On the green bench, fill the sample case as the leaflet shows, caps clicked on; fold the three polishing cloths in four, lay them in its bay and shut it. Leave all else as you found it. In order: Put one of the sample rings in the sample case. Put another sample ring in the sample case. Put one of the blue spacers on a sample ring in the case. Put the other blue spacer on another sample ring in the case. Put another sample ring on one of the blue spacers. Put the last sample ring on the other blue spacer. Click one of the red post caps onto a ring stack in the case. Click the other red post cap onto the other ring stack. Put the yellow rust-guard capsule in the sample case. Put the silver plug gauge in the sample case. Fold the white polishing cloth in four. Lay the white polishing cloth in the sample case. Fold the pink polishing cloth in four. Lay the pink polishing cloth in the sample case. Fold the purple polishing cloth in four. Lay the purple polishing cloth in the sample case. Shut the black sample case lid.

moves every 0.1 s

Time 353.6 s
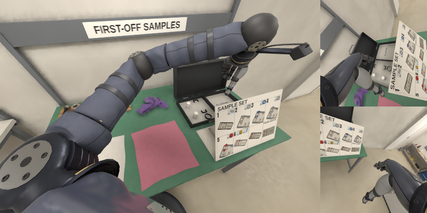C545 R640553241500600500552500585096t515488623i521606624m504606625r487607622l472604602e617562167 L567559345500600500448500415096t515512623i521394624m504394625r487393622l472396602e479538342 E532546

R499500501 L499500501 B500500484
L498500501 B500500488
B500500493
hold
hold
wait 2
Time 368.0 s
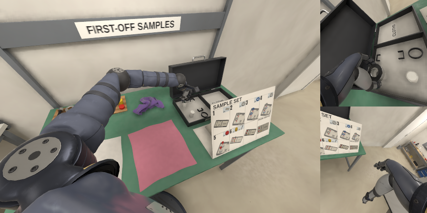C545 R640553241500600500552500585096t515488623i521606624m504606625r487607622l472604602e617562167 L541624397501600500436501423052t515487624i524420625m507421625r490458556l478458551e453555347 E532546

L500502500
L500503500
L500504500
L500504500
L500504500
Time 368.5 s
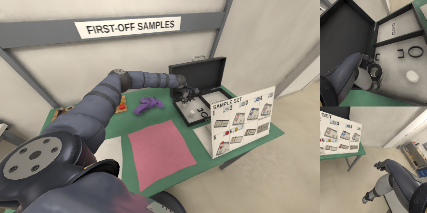C545 R640553241500600500552500585096t515488623i521606624m504606625r487607622l472604602e617562167 L541627397500600500436500423052t515487624i524420625m507421625r490458556l478458551e454556347 E532546

L499504500
L499504500
L499505500
L500505499
L500504499
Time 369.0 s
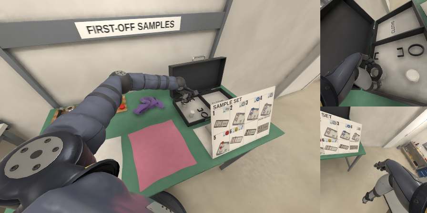C545 R640553241500600500552500585096t515488623i521606624m504606625r487607622l472604602e617562167 L541630397500600500436500423052t515487624i524420625m507421625r490458556l478458551e455558347 E532546

L500504499
L500504499
L500504499
L500505499
L500505499
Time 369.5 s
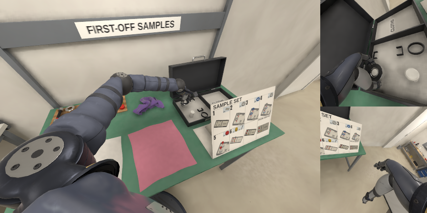C545 R640553241500600500552500585096t515488623i521606624m504606625r487607622l472604602e617562167 L541633397500600500436500423052t515487624i524420625m507421625r490458556l478458551e455560346 E532546

L500505499
L500504499
L500504499
L500504499
L500505499
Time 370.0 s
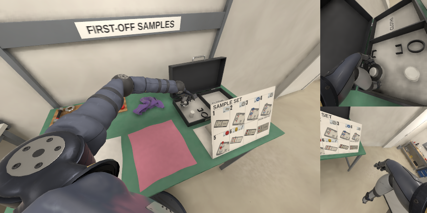C545 R640553241500600500552500585096t515488623i521606624m504606625r487607622l472604602e617562167 L541636397500600500436500423052t515487624i524420625m507421625r490458556l478458551e456561346 E532546

L500505499
L500504499
L500504499
L500505499
L500505500
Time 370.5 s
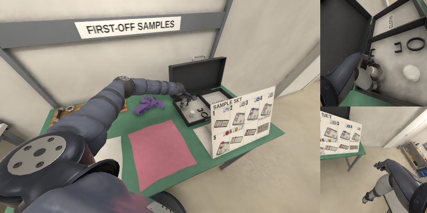C545 R640553241500600500552500585096t515488623i521606624m504606625r487607622l472604602e617562167 L541639397500600500436500423052t515487624i524420625m507420625r490458556l478458551e457563346 E532546

L500504500e504499500
L500502499
L500501499500500500500
R499500499 L500501499
hold
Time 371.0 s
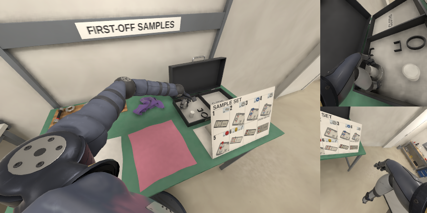C545 R640553241500600500552500585096t515488623i521606624m504606625r487607622l472604602e617563167 L541641397500600500436500423052t515487624i524420625m507421625r490458556l478458551e458564346 E532546

hold
hold
L500499500
hold
hold
Lt503475496m499512498r500499499l500500499
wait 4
Lt502481497i499509499m500509498
Lt501494500i500503500m500503500
Lt500501500i500499500m500499500
Lt500502500i500498500m500498500
Lt500503500i500497500m500497500
Lt500504500i500496500m500496500
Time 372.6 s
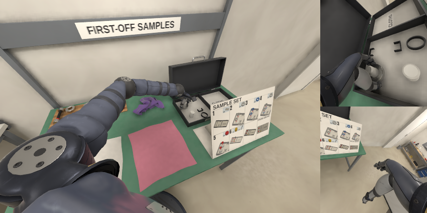C545 R640553241500600500552500585096t515488623i521606624m504606625r487607622l472604602e617563167 L541641397500600500436500423057t515490625i524418625m506418626r490457555l478458550e458564346 E532546

Lt500511500i500489500m500488500r500502504l501502502
Ll500502505
Lt500507500r500502507l500501504
Lr500501505l500501506
hold
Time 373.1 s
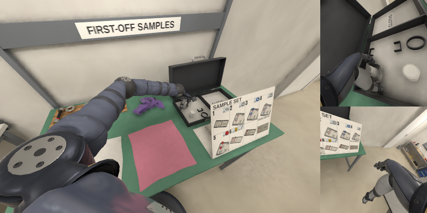C545 R640553241500600500552500585096t515488623i521606624m504606625r487607622l472604602e617563167 L541641397500600500436500423078t515500625i524407625m506407626r490459562l478460555e458564346 E532546

Lt500499500r500500502l501501504
Lr500500502
Lm501500500r500500502
Lr500500502
L500499500
L500492499
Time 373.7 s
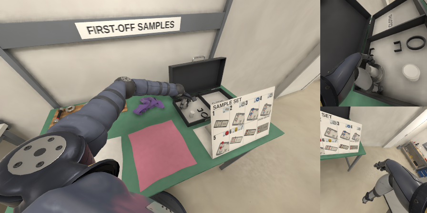C545 R640553241500600500552500585096t515488623i521606624m504606625r487607622l472604602e617563167 L541641397500600500436500423078t515499625i524407625m507407625r490460566l479461559e458564346 E532546

L500482499
L499471499
L496464499
L483465497500495500500
L468472495500490500500e467480502
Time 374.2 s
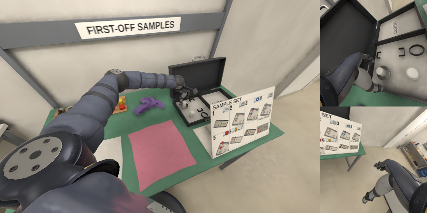C545 R640553241500600500552500585096t515488623i521606624m504606625r487607622l472604602e617563167 L536625396500600500440500420078t515499625i524407625m507407625r490460566l479461559e451556347 E532546

L457481494500490500500e459483499
L452487493499492500500
L449492493499492500500
L450494493499492501500
L450496494499492501500
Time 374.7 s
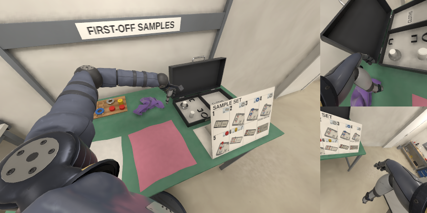C545 R640554241500600500552500585096t515488623i521606624m504606625r487607622l472604602e617563167 L510619393500600500454500411078t515499625i524407625m507407625r490460566l479461559e427551344 E532546

L450498495500492500500
L449499496500490500500
L449500496499489501500e465496483
L449500496499488500500e466495481
L450500497500488500500
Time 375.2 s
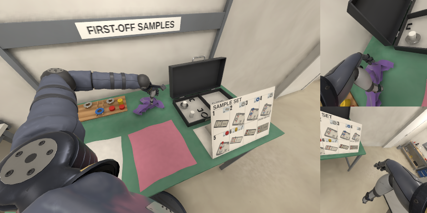C545 R640553241500600500552500585096t515488623i521606624m504606625r487607622l472604602e617563167 L485618391500600500471500404078t515499625i524407625m507407625r490460566l479461559e406549335 E532546

L449501498500488501500
L449501499499488500500
L449500499499488500500
L449500499500488501500
L450501500500488501500
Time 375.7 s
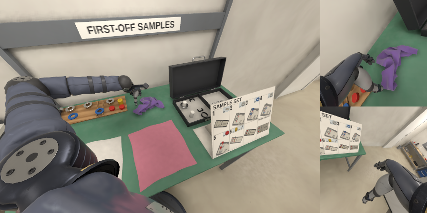C545 R640553241500600500552500585096t515488623i521606624m504606625r487607622l472604602e617562167 L455618390500600500495500400078t515499625i524407625m507407625r490460566l479461559e390549322 E532546

L450501500500489500500
L450500501500489500500
L449500501500488500500
L449501501500488500500
L449501502500488500500
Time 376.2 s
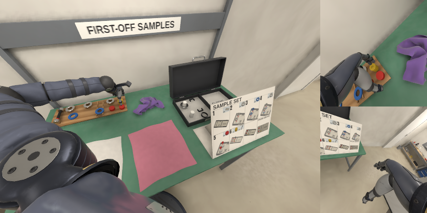C545 R640553241500600500552500585096t515488623i521606624m504606625r487607622l472604602e617562167 L427619390500600500517500401078t515499625i524407625m507407625r490460566l479461559e380549308 E532546

L450501503500488500500
L450501503500488500500
Re500500501 L450501503500488501500e492502485
L449501503500488501500
L449501504500488500500
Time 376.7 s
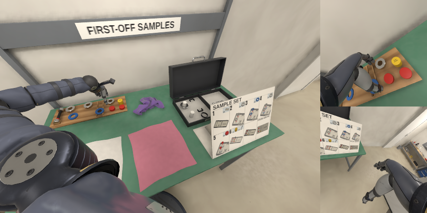C545 R640554241500600500552500585096t515488623i521606624m504606625r487607622l472604602e617563167 L400620392500600500539500408078t515499625i524407625m507407625r490460566l479461559e375549300 E532546

L449502504500488500500
L451504505500489500500
L451508505500489501500
L452513507500490501500
L455517508500491500500
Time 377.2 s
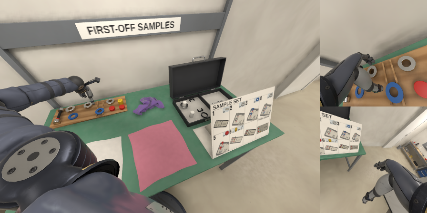C545 R640553241500600500552500585096t515488623i521606624m504606625r487607622l472604602e617563167 L373624395500600499557499418078t515499625i524407625m507407625r490460566l479461559e375548299 E532546

L460518507500492500500
L467515506501493501500
L475511505501495501500
L483508503500497500500
L491504502500498500500
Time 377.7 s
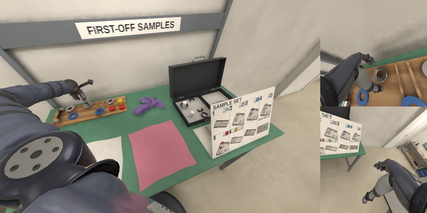C545 R640553241500600500552500585096t515488623i521606624m504606625r487607622l472604602e617563167 L359631398500600499564499423078t515499625i524407625m507407625r490460566l479461559e378549305 E532546

hold
L500500500
hold
L500501499
L500509500
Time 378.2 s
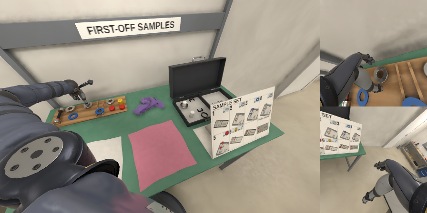C545 R640553241500600500552500585096t515488623i521606624m504606625r487607622l472604602e617563167 L358632398500600500565500424078t515499625i524407625m507407625r490460566l479461559e378549306 E532546

L500518500
L500522500
L500521500
L500513500
hold
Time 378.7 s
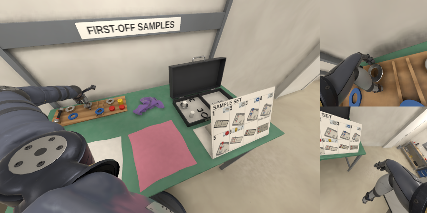C545 R640553241500600500552500585096t515488623i521606624m504606625r487607622l472604602e617563167 L359641398500600500565500424078t515499625i524407625m507407625r490460566l479461559e381551310 E532546

hold
hold
hold
Lt500497500i500505500m500504500
Lt500496500i500506500m500505500
Li500506500
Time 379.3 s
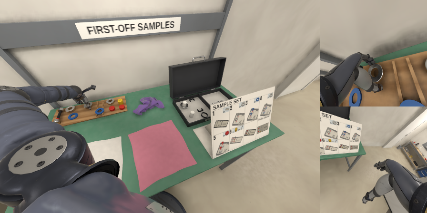C545 R640553241500600500552500585096t515488623i521606624m504606625r487607622l472604602e617563167 L359641398500600500565500424071t515497625i524412625m507410625r490460566l479461559e381551310 E532546

Lt500496500i500506500m500505500
Lt500496500i500506500m500505500
Li500505500m500505500
Lt500496500i500505500m500505500
Lt500496500i500505500m500505500
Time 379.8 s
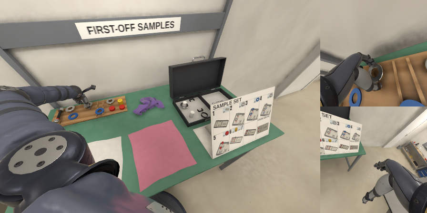C545 R640553241500600500552500585096t515488623i521606624m504606625r487607622l472604602e617563167 L359641398500600500565500424059t515492625i524419625m507417626r490460566l479461559e381551310 E532546

Li500501500m500505500
Lt500496500i500499500m500505500
Lt500501500i500499500m500502500
Lt500493500i500505500m500504499r500500499
Lt501483498i499510499m499508498r500500497l500500498
Lt501476497i499513499m499511497l501500497
Lr500500497
Lt502476496i499513498m500513497r500500497l501499497
hold
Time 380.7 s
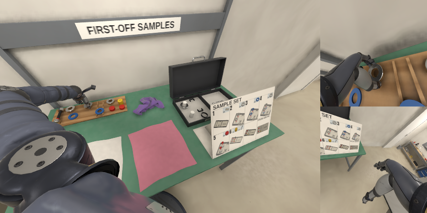C545 R640553241500600500552500585096t515488623i521606624m504606625r487607622l472604602e617563167 L359641398500600500565500424051t515488625i524421625m506422625r490460562l479461556e381551310 E532546

Lr500500497l500500498
Lr500500497l500500498
L501498500
L501490500500501500500r499499497l500499498
L502480499500503500500
L506470496500506501500
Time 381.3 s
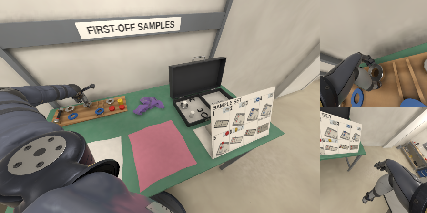C545 R640553241500600500552500585096t515488623i521606624m504606625r487607622l472604602e618563166 L359637397500600499563500423051t515488625i524421625m506422625r490459557l479460552e380550308 E532546

L515465494501508500500r500499499l500499499e487498474
L528468492501510500500e488502474
L540474491500512500500
L548481491500512500500r500499499l500499499
L550486491499510500500
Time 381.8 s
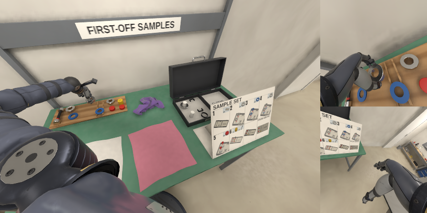C545 R640553241500600500552500585096t515488623i521606624m504606625r487607622l472604602e618563167 L375622394499600501547501412051t515488625i524421625m506422625r490458556l478459551e374549296 E532546

L551489490499510499500
L550492490500511499500
L550494490500512499500
L551496491500514500500
L552497491499516500500e503502506
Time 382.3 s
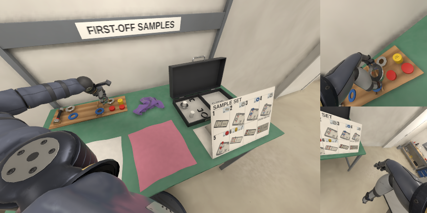C545 R640553241500600500552500585096t515488623i521606624m504606625r487607622l472604602e618563167 L403619389499600501527501404051t515488625i524421625m506422625r490458556l478458551e374548295 E532546

L552497490499516500500e504503507
L552497490500516499500e504502510
L551497490500516499500
L550498490500515500500
L551497491500515500500
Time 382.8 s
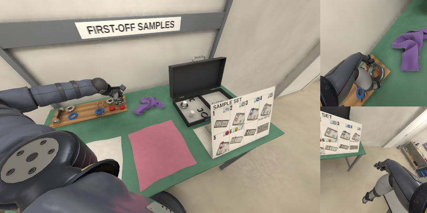C545 R640553241500600500552500585096t515488623i521606624m504606625r487607622l472604602e618563167 L430618383499600500498500400051t515488625i524421625m506422625r490458556l478458551e376549301 E532546

L552497491500516499500
L551497491500516499500
L551498491500515500500
L551498491500515500500
L551498492500515500500
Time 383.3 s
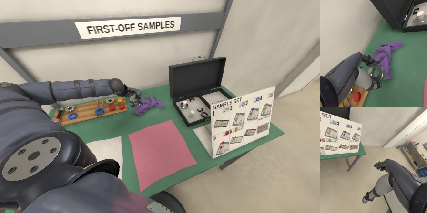C545 R640553241500600500552500585096t515488623i521606624m504606625r487607622l472604602e618563167 L458617379499600501469500405051t515488625i524421625m506422625r490458556l478458551e384549314 E532546

L551498492500515499500
L551498493500516499500e524498528
L551498493500516500500e527497528
L551497494500515500500e531498528
L552499494500515500500
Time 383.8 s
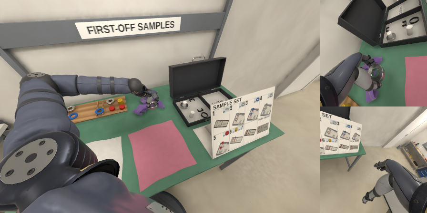C545 R640553241500600500552500585096t515488623i521606624m504606625r487607622l472604602e617563167 L486617375500600500443500418051t515488625i524421625m506422625r490458556l478458551e398549329 E532546

L552498496500516500500t500476495r500499500
L551499496500515499500
L551500497500514499500
L551503497500513500500e541499520
L551505498500512500500e545501518
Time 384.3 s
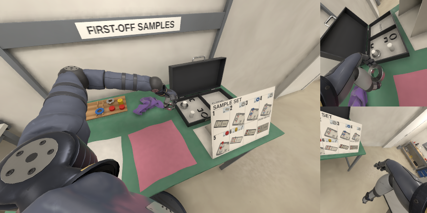C545 R640553241500600500552500585096t515488623i521606624m504606625r487607622l472604602e618563167 L514618373500600500423500436051t514488624i524421625m506422625r490457556l478458551e419550341 E532546

L551507499500512499500e545502515
L551509499500513499500
L549509500501512499500t502476496i498513498
L543508500501510499500
L536508500501509500500
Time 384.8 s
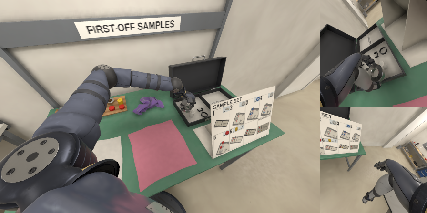C545 R640553241500600500552500585096t515488623i521606624m504606625r487607622l472604602e617562167 L541622373500600500411500455051t514488624i523421625m506422625r490457556l478458551e443552347 E532546

L527505501500507500500
L519504500500505499500
L509501500
hold
hold
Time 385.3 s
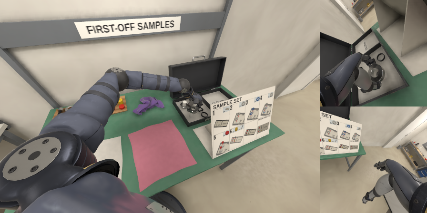C545 R640553241500600500552500585096t515488623i521606624m504606625r487607622l472604602e617562167 L550625373500600500407500462051t515488624i523421625m506422625r490457556l478458551e452555347 E532546

hold
L500499500
hold
hold
L500500500
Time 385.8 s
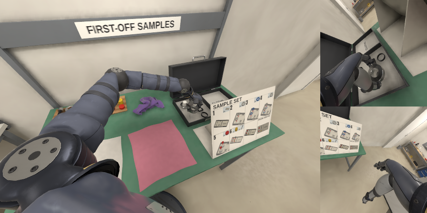C545 R640553241500600500552500585096t515488623i521606624m504606625r487607622l472604602e617562167 L550625373500600500407500462051t515488624i523421625m506422625r490457556l478458551e452555347 E532546

L500502499
L501503499
L501504499
L500504500
L500504500
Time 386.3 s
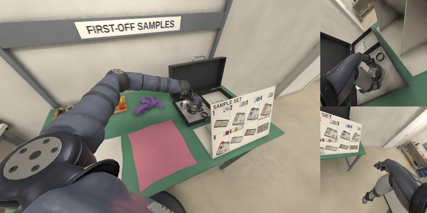C545 R640553241500600500552500585096t515488623i521606624m504606625r487607622l472604602e617562167 L550627373500600500407500462051t515488624i523421625m506422625r490457556l478458551e452556347 E532546

L500504500
L499505499
L499505500
L500504500
L500505499e503499500
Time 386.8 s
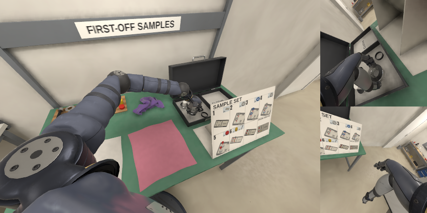C545 R640553241500600500552500585096t515488623i521606624m504606625r487607622l472604602e617562167 L550630373500600500407500462051t515488624i523421625m506422625r490457556l478458551e453558347 E532546

L500504499
L500504499
L499505499
L500504499
L500504499t503476496
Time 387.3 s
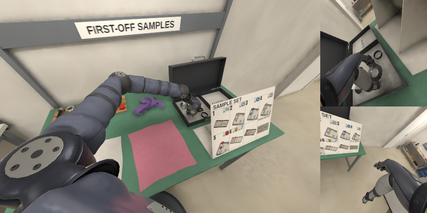C545 R640553241500600500552500585096t515488623i521606624m504606625r487607622l472604602e617563167 L550633373500600500407500462051t514488624i523421625m506422625r490457556l478458551e454559347 E532546

L500504499
L499504500
L499505500
L500505499
L500504499
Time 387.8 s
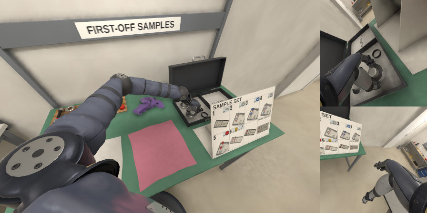C545 R640553241500600500552500585096t515488623i521606624m504606625r487607622l472604602e617562167 L550637373500600500407500462051t515488624i523421625m506422625r490457556l478458551e454561346 E532546

L499504499
L499504499
L500505499
L500505499
L500504499
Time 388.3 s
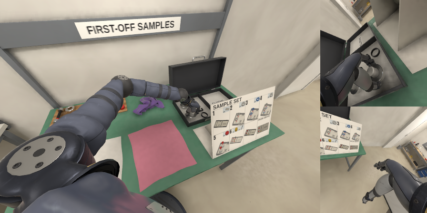C545 R640553241500600500552500585096t515488623i521606624m504606625r487607622l472604602e617562167 L550640373500600500407500462051t515488624i523421625m506422625r490457556l478458551e455562346 E532546

L500503499
L500503499
L500502499
hold
L499500499
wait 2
L500501499t500488499i499507499m500506499
Lt501500500i500501500m500501500
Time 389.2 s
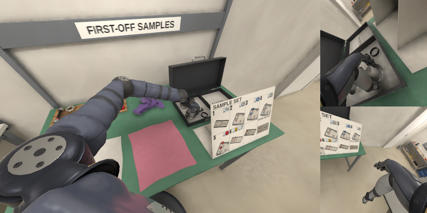C545 R640553241500600500552500585096t515488623i521606624m504606625r487607622l472604602e617563167 L550641373501600500407501462052t515489624i523421625m506422625r490457556l478458551e456563346 E532546

Lt500501500i500498500m500498500
Lt500502500i500497500m500497500
Lt500503500i500496500m500496500
L499500500t500507500i500492500m500491500r500501502l500501501
Lt500510500i500489500m500486500r500500504l501503503
Lt500508500m501489500r500501504l500501504
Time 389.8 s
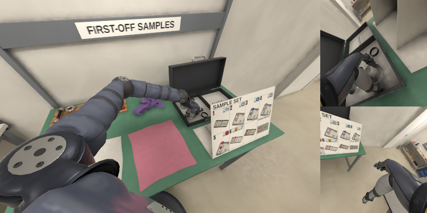C545 R640553241500600500552500585096t515488623i521606624m504606625r487607622l472604602e617563167 L550641373500600500407501462069t515496624i523412625m506412626r490458558l478459552e455564346 E532546

Lt500504500r500502507l500501503
Ll501500506
Li501499500r499500503
Lt500499500r500500502
hold
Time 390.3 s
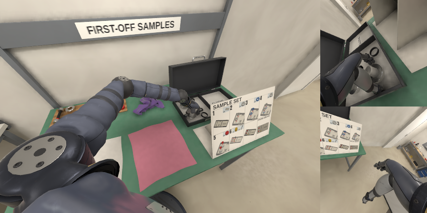C545 R640553241500600500552500585096t515488623i521606624m504606625r487607622l472604602e617563167 L550641373500600500407501462078t515500624i524407625m507406625r490459565l479460559e455564346 E532546

hold
L500490500r500501501
L500479500
L500468500e494481503
L496463500500499501500e491478503
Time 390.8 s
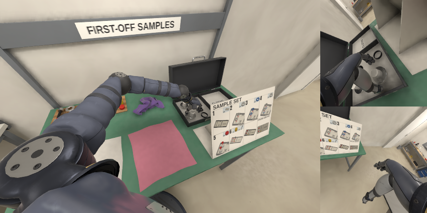C545 R640553241500600500552500585096t515488623i521606624m504606625r487607622l472604602e617563167 L550634373501600500407501462078t515499624i524407625m507406625r490460566l479460559e454559347 E532546

L484465500500494501500e479478502
L471473499500488500500e469482501
L459481500500487500500e458486498
L451487500499489500500e454490495
L449491500499490500500
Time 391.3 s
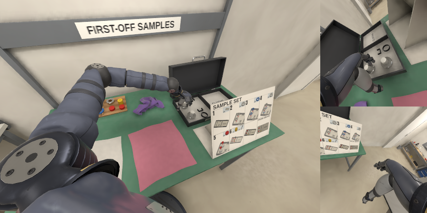C545 R640553241500600500552500585096t515488623i521606624m504606625r487607622l472604602e618562167 L531619373501600501417501445078t515499624i524407625m507406625r490460566l479460559e436550346 E532546

L449493499500490500500
L449495500500490501500
L449497500499490501500
L449499501499488500500
L448500502500486500500
